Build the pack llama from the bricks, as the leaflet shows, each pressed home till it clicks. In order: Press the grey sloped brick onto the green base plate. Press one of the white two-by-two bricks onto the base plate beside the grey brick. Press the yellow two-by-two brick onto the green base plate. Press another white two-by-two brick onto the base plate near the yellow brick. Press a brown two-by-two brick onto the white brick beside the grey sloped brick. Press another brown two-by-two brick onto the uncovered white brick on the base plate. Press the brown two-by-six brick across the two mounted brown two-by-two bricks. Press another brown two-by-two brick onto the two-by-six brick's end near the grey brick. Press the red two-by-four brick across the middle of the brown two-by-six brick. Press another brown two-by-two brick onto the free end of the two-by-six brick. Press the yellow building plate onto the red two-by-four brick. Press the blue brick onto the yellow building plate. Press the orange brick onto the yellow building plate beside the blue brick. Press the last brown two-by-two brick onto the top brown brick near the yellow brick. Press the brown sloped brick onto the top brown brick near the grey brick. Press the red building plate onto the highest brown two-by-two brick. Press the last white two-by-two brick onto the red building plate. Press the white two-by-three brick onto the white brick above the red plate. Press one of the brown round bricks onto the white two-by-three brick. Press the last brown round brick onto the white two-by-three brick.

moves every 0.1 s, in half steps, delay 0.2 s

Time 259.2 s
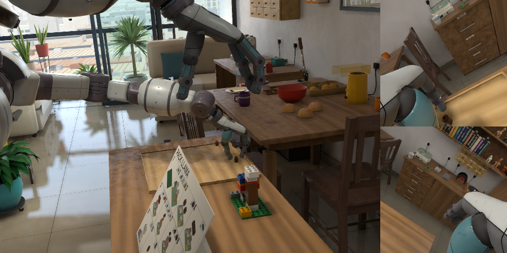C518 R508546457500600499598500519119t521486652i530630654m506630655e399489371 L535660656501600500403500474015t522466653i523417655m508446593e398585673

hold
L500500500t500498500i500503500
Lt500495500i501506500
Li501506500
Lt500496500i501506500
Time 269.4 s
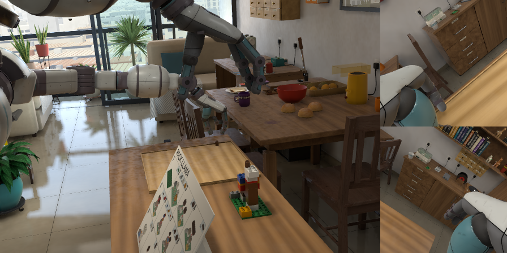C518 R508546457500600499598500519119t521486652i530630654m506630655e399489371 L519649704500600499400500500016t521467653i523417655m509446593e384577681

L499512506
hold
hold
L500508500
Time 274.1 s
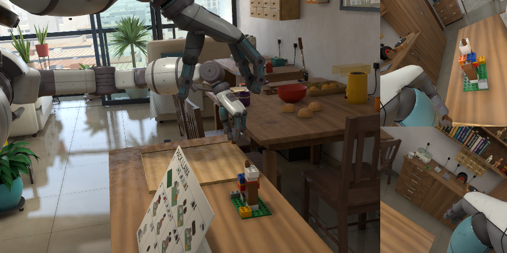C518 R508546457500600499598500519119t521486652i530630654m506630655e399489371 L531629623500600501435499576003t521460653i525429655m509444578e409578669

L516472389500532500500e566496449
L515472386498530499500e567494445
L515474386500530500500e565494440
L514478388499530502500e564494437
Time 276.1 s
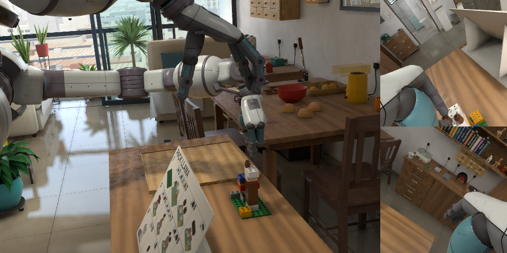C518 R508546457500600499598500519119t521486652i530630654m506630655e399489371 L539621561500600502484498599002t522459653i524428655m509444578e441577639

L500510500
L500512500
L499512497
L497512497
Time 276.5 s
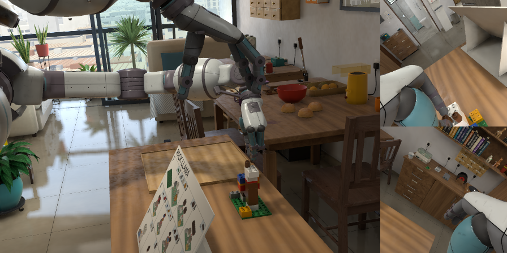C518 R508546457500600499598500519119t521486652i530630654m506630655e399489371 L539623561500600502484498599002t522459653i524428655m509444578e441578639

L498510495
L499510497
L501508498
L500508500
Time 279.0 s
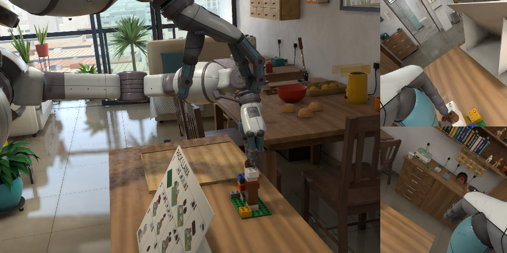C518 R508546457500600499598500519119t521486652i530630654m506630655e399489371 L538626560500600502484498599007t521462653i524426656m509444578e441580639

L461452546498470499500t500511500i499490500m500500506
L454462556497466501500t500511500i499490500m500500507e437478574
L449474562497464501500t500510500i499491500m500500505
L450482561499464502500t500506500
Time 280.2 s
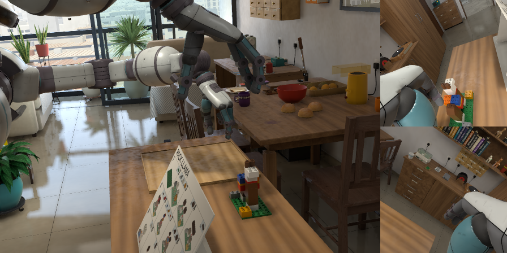C518 R508546458500600499598500519119t521486652i530630654m506630655e399489371 L515613589501600500433500574038t521482653i521402655m509446593e406571672

hold
hold
hold
hold
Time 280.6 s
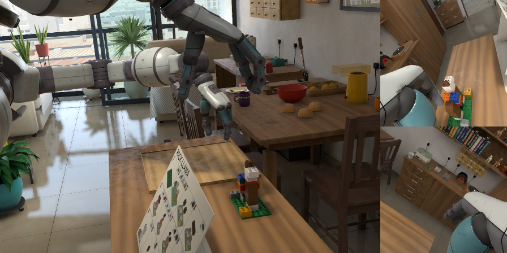C518 R509546457500600499598500519119t521486652i530630654m506630655e399489371 L514613589500600500433500574038t521482653i521402655m509446593e405572672

hold
hold
hold
hold
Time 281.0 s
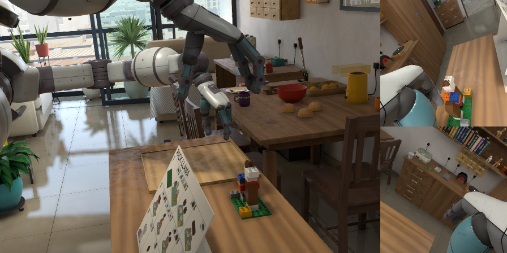C518 R508546457500600499598500519119t521486652i530630654m506630655e399489371 L514613589500600500433500574038t521482653i521402655m509446593e405572672

hold
hold
hold
hold
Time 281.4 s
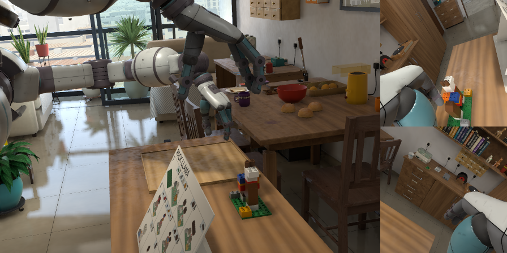C518 R508546457500600499598500519119t521486652i530630654m506630655e399489371 L514613589500600500433500574038t521482653i521402655m509446593e405572672

hold
hold
hold
hold
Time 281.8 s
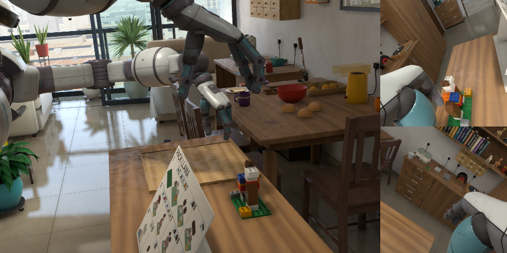C518 R508546457500600499598500519119t521486652i530630654m506630655e399489371 L514613589500600500433500574038t521482653i521402655m509446593e405572672

done
